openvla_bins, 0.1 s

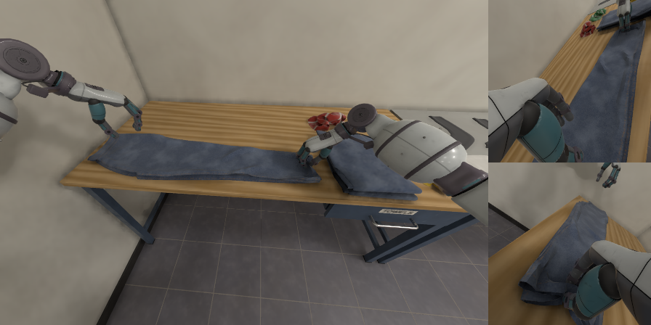R 280 7 705, -6 70 72, -100 -10 1, 1, tips 21 52 150, 29 74 152, 6 73 153. L -420 -118 576, -1 71 70, -71 49 -51, 50, tips 22 -22 153, 30 -93 155, 5 -93 155. Base. Head 5 45. Camera 1325, 0 -71 -71

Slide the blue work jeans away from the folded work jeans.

128 128 128 128 128 128 0 128 128 128 128 127 128 128 127 128 128 128 128 128 128 128 107 128 128 128 128 128 128 128 128 128 128 128 128 128 128
